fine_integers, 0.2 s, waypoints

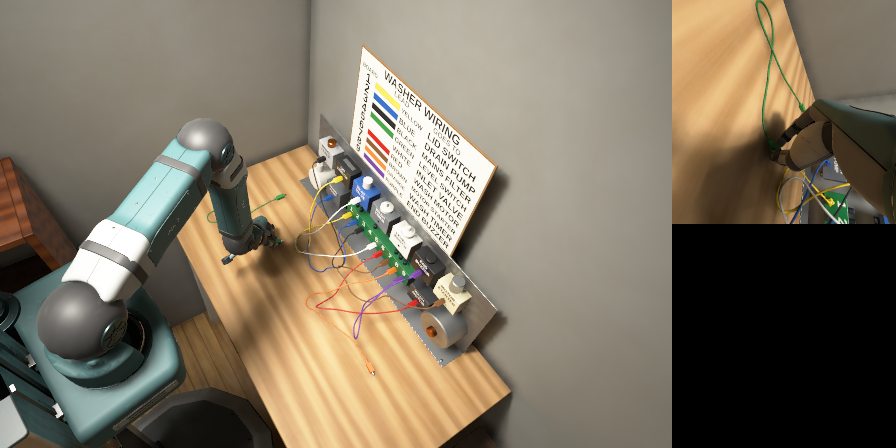R 545 206 18, 44 -27 -86, 52 85 0, 0, tips 15 36 124, 16 58 126, 6 44 66. Base. Camera 110 -425 1134, 44 40 -80, 73 -68 7
54451,20603,1816,7111,25195,-1924,41,1492,3564,12425,1578,5828,12560,602,4383,6591,0,0,0

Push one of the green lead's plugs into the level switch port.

54448,20651,1653,4666,23513,-1795,13,1576,4252,12234,1669,5184,12381,590,4379,6598,11,1,-2
